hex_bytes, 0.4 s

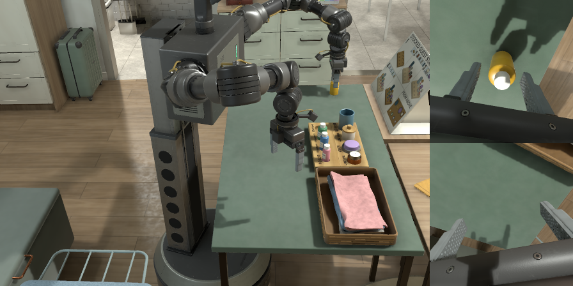R 169 888 1207, 0 100 0, 52 0 -85, 110. L 485 1018 1951, 0 100 0, 8 0 100, 60. Base. Camera 1081, -3 56 83, 100 6 0

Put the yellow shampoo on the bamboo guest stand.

800800800800800800011801801886800800800764800800800
